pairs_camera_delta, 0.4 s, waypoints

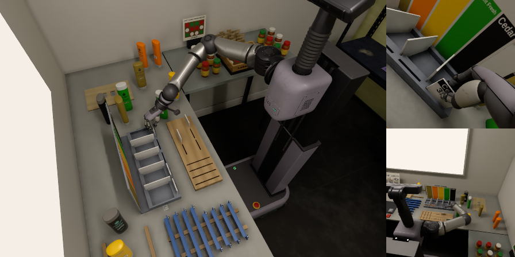R -195 -3 1147, -7 71 70, -89 28 -37, 0, tips 12 34 103, 19 45 106, 4 43 105, -8 36 47. Base. Camera 955, 1 -60 -80

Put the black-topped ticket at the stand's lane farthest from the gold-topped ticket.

position x=+0 y=+7 z=+7 rotation rx=+4.2 ry=-1.4 rz=+2.0 thumb thumb_x=+3 thumb_y=+30 thumb_z=-18 index index_x=-3 index_y=-18 index_z=-9 middle middle_x=+0 middle_y=-17 middle_z=-11 ring ring_x=+0 ring_y=-1 ring_z=+1 | base forward=+0 left=+0 turn_left=+0.0
